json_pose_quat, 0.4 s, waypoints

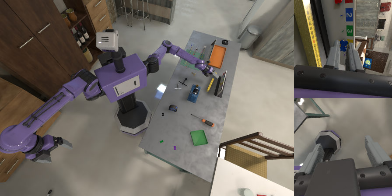R 412 -458 458, 20 8 -98, 9 -99 -7, 94. L 333 779 104, 71 54 -44, 50 4 86, 18. Base. Camera 660 -125 1119, -40 21 -89, 49 87 -1
{"right": {"position": [0.412, -0.458, 0.458], "rotation": [0.039, -0.993, -0.040, -0.101], "gripper": 0.094}, "left": {"position": [0.333, 0.779, 0.104], "rotation": [0.169, 0.478, 0.702, 0.500], "gripper": 0.018}, "base": [0.000, 0.000, 0.000]}

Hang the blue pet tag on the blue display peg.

{"left": {"position": [0.321, 0.815, 0.085], "rotation": [0.231, 0.405, 0.693, 0.550], "gripper": 0.017}}
